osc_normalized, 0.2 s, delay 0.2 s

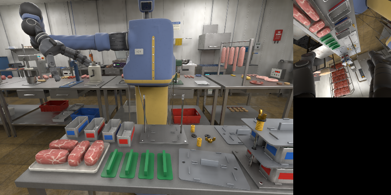R 589 -303 400, 2 68 -74, -89 35 29, 152, tips 0 -92 177, 15 90 178, -15 90 178. Base. Camera 1257 168 485, -94 -15 -31, -15 99 -2

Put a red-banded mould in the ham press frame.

[-0.009, 0.118, -0.046, -0.056, -0.022, 0.082, -1.00, 0.000, 0.000, 0.000, 0.000, 0.000, 0.000, 0.000, 0.000, 0.000, 0.000, 0.000, 0.000]
